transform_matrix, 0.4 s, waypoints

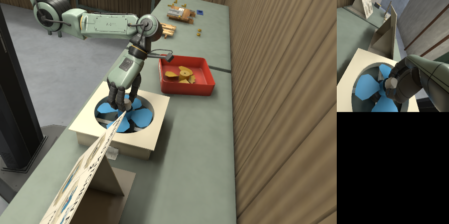R 495 -209 124, 0 0 -100, -54 -84 0, 31, tips 19 30 148, 31 80 150, 7 81 149, -14 52 67. Camera 596 -814 657, 6 74 -67, 99 5 15
matrix: 0.841 -0.541 -0.002 0.495 -0.541 -0.841 -0.001 -0.209 -0.001 0.002 -1.000 0.124; gripper: 0.031; thumb: 0.019 0.030 0.148; index: 0.031 0.080 0.150; middle: 0.007 0.081 0.149; ring: -0.014 0.052 0.067

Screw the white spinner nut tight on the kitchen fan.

matrix: 0.922 -0.386 0.002 0.495 -0.386 -0.922 0.003 -0.209 0.001 -0.003 -1.000 0.124; gripper: 0.032; thumb: 0.019 0.029 0.148; index: 0.031 0.081 0.149; middle: 0.007 0.082 0.149
